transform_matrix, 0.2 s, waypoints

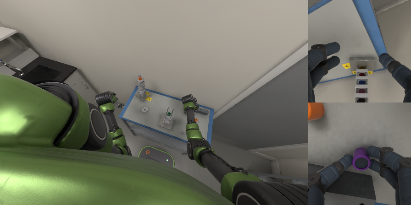R 567 -144 34, -1 0 -100, -33 94 1, 19, tips 0 -18 145, 12 18 147, -12 19 147. L 384 432 183, 26 -16 -95, 50 86 0, 58, tips 0 38 145, 12 -37 146, -12 -37 147. Base. Camera 95 24 910, 46 17 -87, 34 -94 0
right matrix: -0.942 -0.335 -0.008 0.567 -0.335 0.942 0.003 -0.144 0.007 0.005 -1.000 0.034; gripper: 0.019; thumb: 0.000 -0.018 0.145; index: 0.012 0.018 0.147; middle: -0.012 0.019 0.147
left matrix: -0.824 0.503 0.262 0.384 0.478 0.864 -0.156 0.432 -0.305 -0.003 -0.952 0.183; gripper: 0.058; thumb: 0.000 0.038 0.145; index: 0.012 -0.037 0.146; middle: -0.012 -0.037 0.147
base: 0.000 0.000 0.000

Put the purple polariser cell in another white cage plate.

right matrix: -0.939 -0.343 0.004 0.567 -0.343 0.939 -0.002 -0.144 -0.003 -0.003 -1.000 0.034; gripper: 0.003; thumb: 0.000 -0.010 0.142; index: 0.012 0.013 0.145; middle: -0.012 0.013 0.145
left matrix: -0.818 0.511 0.263 0.384 0.485 0.860 -0.162 0.432 -0.309 -0.005 -0.951 0.183; middle: -0.012 -0.037 0.146
